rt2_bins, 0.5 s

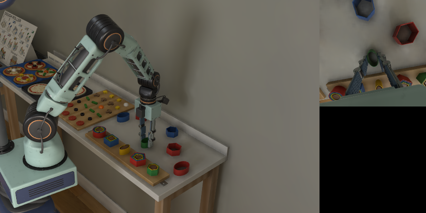R 465 23 28, 1 1 -100, 20 -98 0, 34. Base. Camera -331 -1152 968, 52 71 -48, 82 -57 5

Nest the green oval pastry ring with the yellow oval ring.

0 128 128 128 128 129 128 202 128 128 128
